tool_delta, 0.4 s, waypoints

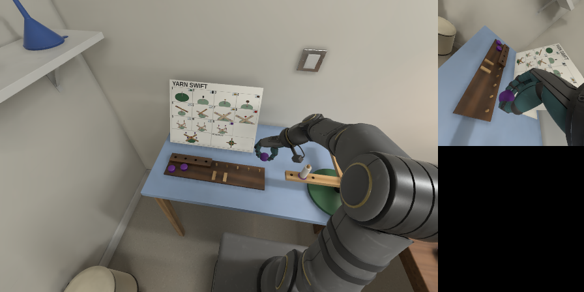R 171 534 401, -1 100 0, -87 0 49, 25, tips 13 21 105, 18 57 105, 3 58 105. Base. Camera 682, 0 76 65, 100 0 0

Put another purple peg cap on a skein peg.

R484427467500500539485t501509498i500494499m500495499 B500500500
